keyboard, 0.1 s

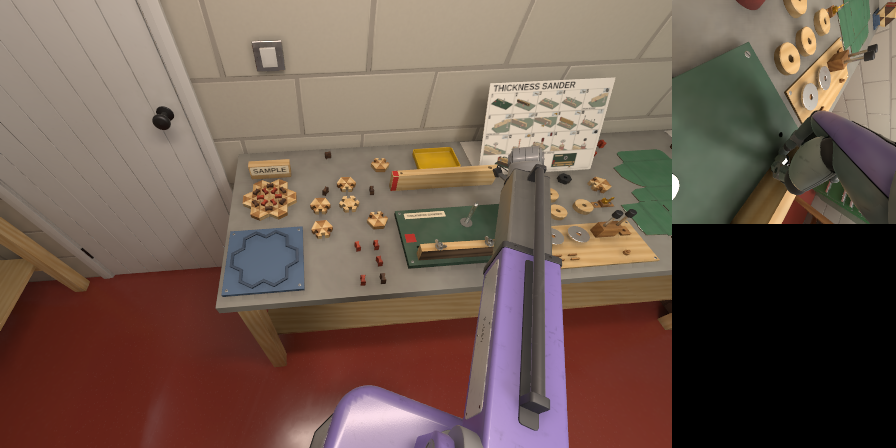R 505 734 512, -35 81 -47, 92 38 -2, 0, tips 16 37 121, 15 64 122, 7 32 69, -8 29 64, -17 31 56. Base. Camera 781, 0 80 60, 100 0 0

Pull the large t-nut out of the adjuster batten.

> f1 s1
